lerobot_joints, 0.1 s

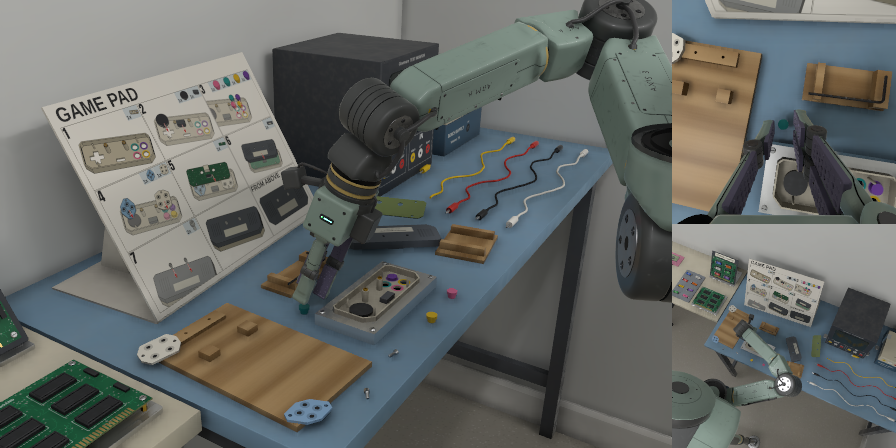R joints 64 113 -83 135 -86 66 65, 637 65 43, 33 10 -94, 18 -98 -4, 22. Torso joints 570. Base. Camera 152 703 487, 52 -75 -41, -82 -57 0
{"j1.pos": 64.4, "j2.pos": 113.5, "j3.pos": -83.5, "j4.pos": 134.6, "j5.pos": -86.0, "j6.pos": 66.3, "j7.pos": 64.9, "grip.pos": 19, "t1.pos": 569.9, "forward.pos": 0.0, "left.pos": 0.0, "turn_left.pos": 0.0}

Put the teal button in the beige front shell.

{"j1.pos": 60.6, "j2.pos": 110.9, "j3.pos": -85.4, "j4.pos": 134.1, "j5.pos": -90.7, "j6.pos": 70.2, "j7.pos": 67.8, "grip.pos": 19, "t1.pos": 570.1, "forward.pos": 0.0, "left.pos": 0.1, "turn_left.pos": 0.0}
